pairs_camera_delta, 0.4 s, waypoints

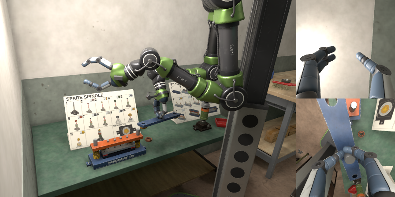R 63 90 1125, -4 92 38, -49 -35 80, 4, tips 0 -9 143, 12 3 142, -12 21 148. L -223 -94 769, -100 -7 -5, -9 93 36, 50, tips 0 35 145, 12 -33 146, -12 -33 147. Base. Camera 1489, 4 -93 -37

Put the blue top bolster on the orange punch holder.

R: position x=-66 y=+12 z=-50 rotation rx=-0.4 ry=-0.3 rz=+0.2 grip=-4 thumb thumb_x=+0 thumb_y=+23 thumb_z=-14 index index_x=+0 index_y=+3 index_z=+2 middle middle_x=+0 middle_y=-34 middle_z=-17 | L: position x=+2 y=-1 z=+0 rotation rx=+0.0 ry=+0.0 rz=+0.1 grip=+1 thumb thumb_x=+0 thumb_y=+0 thumb_z=+0 index index_x=+0 index_y=+0 index_z=+0 middle middle_x=+0 middle_y=-1 middle_z=+0 | base forward=+0 left=+0 turn_left=+0.0
